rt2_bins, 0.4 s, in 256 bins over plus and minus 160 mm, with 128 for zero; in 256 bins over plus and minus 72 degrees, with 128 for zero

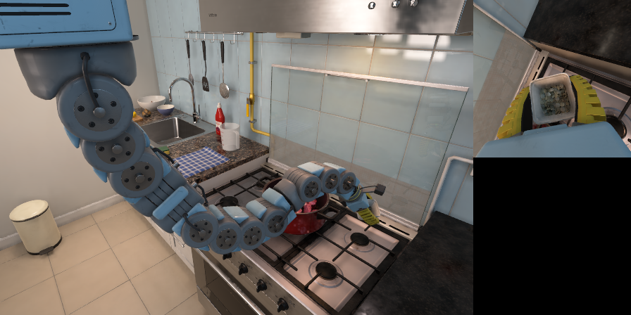R 808 -221 1042, 65 -28 -71, -67 -65 -35, 60. Base. Camera 9 -490 1621, 57 69 -45, 76 -65 -3

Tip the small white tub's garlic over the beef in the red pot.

0 128 128 128 128 128 128 99 127 225 128
